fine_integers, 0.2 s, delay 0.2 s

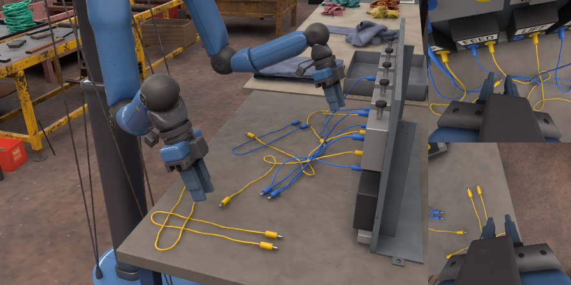R 406 -440 172, 37 -4 -93, -9 -100 1, 24. L 599 168 148, 38 -15 -91, -37 -93 0, 24. Base. Camera 732 -1136 681, -35 82 -46, 93 37 -4
40610,-44001,17244,30601,-1308,5942,2408,59940,16819,14843,29474,-5649,6214,2441,0,0,0

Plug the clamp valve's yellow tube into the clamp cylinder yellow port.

40639,-43993,17260,30597,-1309,5939,2408,55297,18331,13077,26510,-11336,6451,2441,0,-4,-3
